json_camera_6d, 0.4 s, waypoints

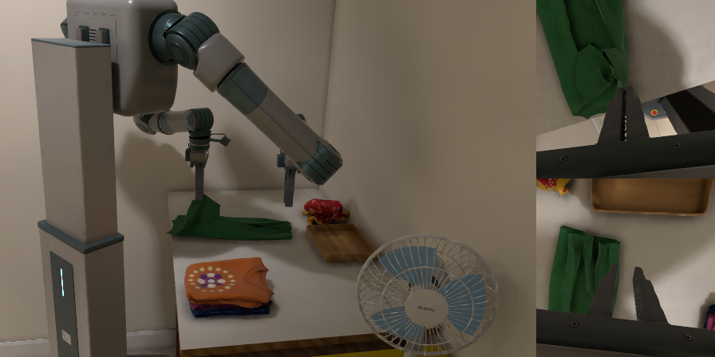R 67 76 1711, -5 95 32, 10 32 -94, 24. L -228 57 1709, -5 94 32, 2 32 -95, 3. Base. Camera 1539, 5 -95 -32
{"right": {"position": [0.067, 0.076, 1.711], "rotation": [0.994, 0.015, 0.112, 0.101, 0.320, -0.942], "gripper": 0.024}, "left": {"position": [-0.228, 0.057, 1.709], "rotation": [0.999, 0.042, 0.033, 0.018, 0.325, -0.946], "gripper": 0.003}, "base": [0.000, 0.000, 0.000]}

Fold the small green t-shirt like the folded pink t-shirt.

{"right": {"position": [0.067, 0.076, 1.712], "rotation": [0.994, 0.018, 0.112, 0.101, 0.317, -0.943], "gripper": 0.024}, "left": {"position": [-0.227, 0.083, 1.662], "rotation": [0.998, 0.047, 0.043, 0.026, 0.316, -0.948], "gripper": 0.002}, "base": [0.000, 0.000, 0.001]}
